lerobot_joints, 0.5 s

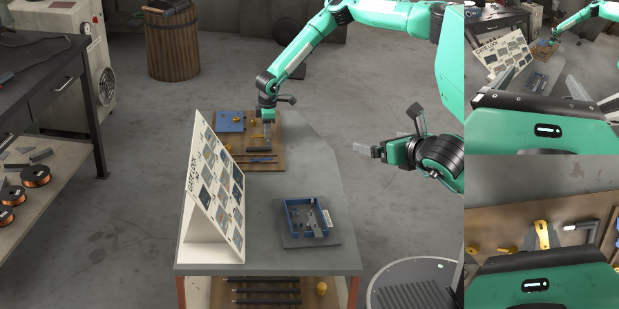R joints 83 56 -121 79 -87 53 -151, 587 -477 21, 0 0 -100, 12 99 0, 24. L joints 22 57 4 118 117 -74 141, 497 284 449, 25 -89 -37, -97 -26 -4, 110. Torso joints 734. Base. Camera 996 1310 1152, -13 -82 -56, -99 16 -1
{"right_j1.pos": 82.7, "right_j2.pos": 56.3, "right_j3.pos": -121.0, "right_j4.pos": 78.9, "right_j5.pos": -86.6, "right_j6.pos": 52.6, "right_j7.pos": -150.7, "right_grip.pos": 22, "left_j1.pos": 22.5, "left_j2.pos": 57.3, "left_j3.pos": 4.0, "left_j4.pos": 117.8, "left_j5.pos": 117.2, "left_j6.pos": -74.2, "left_j7.pos": 140.7, "left_grip.pos": 100, "t1.pos": 733.9, "forward.pos": 0.0, "left.pos": 0.0, "turn_left.pos": 0.0}

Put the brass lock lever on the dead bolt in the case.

{"right_j1.pos": 84.9, "right_j2.pos": 57.6, "right_j3.pos": -120.7, "right_j4.pos": 81.5, "right_j5.pos": -87.3, "right_j6.pos": 54.7, "right_j7.pos": -149.1, "right_grip.pos": 11, "left_j1.pos": 22.4, "left_j2.pos": 57.4, "left_j3.pos": 4.2, "left_j4.pos": 117.9, "left_j5.pos": 117.3, "left_j6.pos": -74.2, "left_j7.pos": 140.7, "left_grip.pos": 100, "t1.pos": 733.7, "forward.pos": 0.1, "left.pos": -0.2, "turn_left.pos": 0.0}
